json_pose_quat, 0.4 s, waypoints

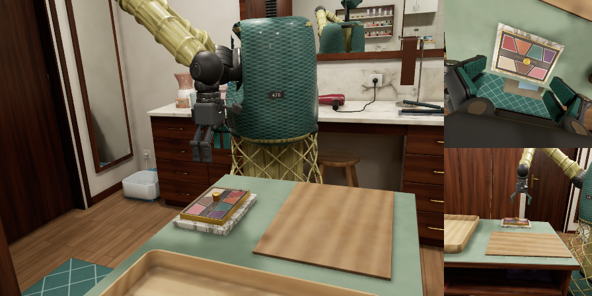R 628 -207 160, 0 0 -100, 93 -36 0, 112. Base. Camera 1571 -104 464, -95 -8 -29, -6 100 -7
{"arm": {"position": [0.628, -0.207, 0.160], "rotation": [0.001, 0.826, 0.564, 0.001], "gripper": 0.112}, "base": [0.000, 0.000, 0.000]}

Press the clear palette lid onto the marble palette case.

{"arm": {"position": [0.615, -0.208, 0.169]}, "base": [0.000, 0.000, -0.001]}
